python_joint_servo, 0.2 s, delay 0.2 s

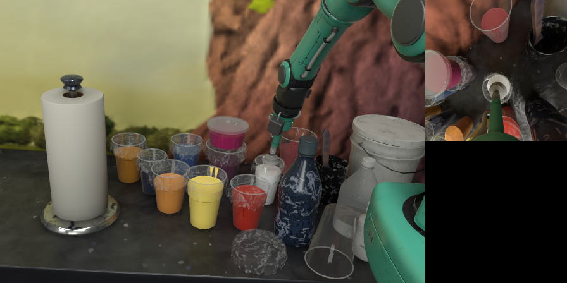R joints 78 50 11 78 -1 22 -135, 177 -579 118, 6 -31 -95, -83 51 -22, 0. Torso joints 857. Camera 363 390 595, -3 -91 -40, -100 0 7
arm.servo_j([1.367, 0.873, 0.189, 1.370, -0.013, 0.388, -2.352])
arm.gripper.move(0.000)
torso.move(0.857)

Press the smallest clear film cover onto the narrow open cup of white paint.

arm.servo_j([1.365, 0.885, 0.209, 1.380, -0.020, 0.334, -2.345])
